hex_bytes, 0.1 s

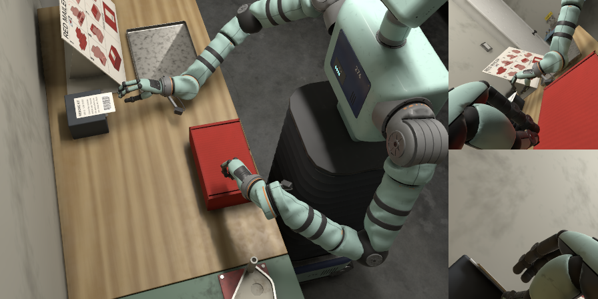R -235 1132 890, -87 42 -25, -40 -91 -12, 22, tips 12 22 105, 18 57 105, 3 57 105. L 80 1082 606, -26 91 33, 57 42 -71, 0, tips 12 -35 104, 18 -42 105, 3 -40 105. Base. Camera 1216, 5 85 53, 100 -6 0

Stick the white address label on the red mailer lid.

803809830800800800BB8800800800800800800800800800800800800800800800FE4800800800800800800800800800800800800
